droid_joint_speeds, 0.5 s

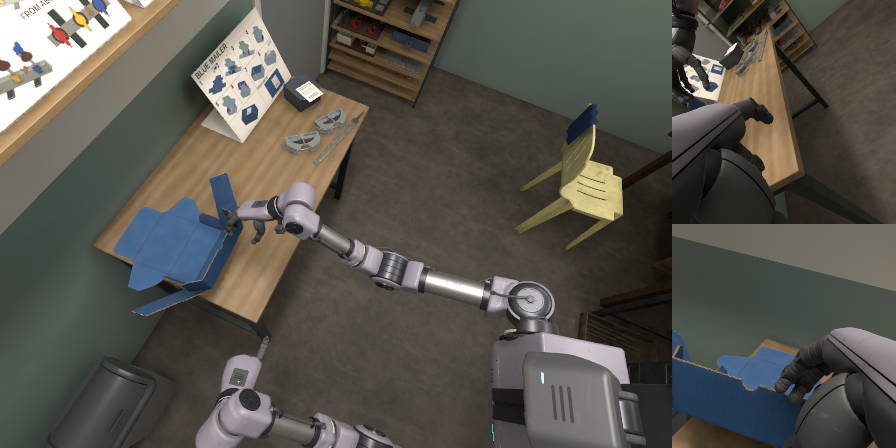R joints 62 11 62 23 -73 14, 777 -308 1027, 24 39 -89, 97 -18 18, 52, tips 14 13 124, 24 80 126, 5 79 125, -14 80 122, -35 80 109. L joints 66 -13 56 33 -107 -67, 660 35 985, 9 -3 -100, 3 100 -3, 96, tips 15 38 107, 29 -132 105, 5 -40 64, -11 -37 59, -27 -36 55. Torso joints 357. Base. Camera 539 31 1940, -2 -43 -90, -98 -18 10

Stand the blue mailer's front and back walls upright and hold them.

[0.23, 0.04, -0.51, 0.37, 0.36, -0.27, 0.48, 0.003, 0.002, 0.000, 0.000, 0.000, 0.000, 0.000, 0.000, 0.000, 0.000, 0.000, 0.000, 0.000, 0.000, 0.000, 0.00, 0.00, 0.00, 0.00, 0.00, 0.00, 0.00, 0.000, 0.000, 0.000, 0.000, 0.000, 0.000, 0.000, 0.000, 0.000, 0.000, 0.000, 0.000, 0.000, 0.000, 0.000, 0.000, 0.000, 0.000, 0.000]
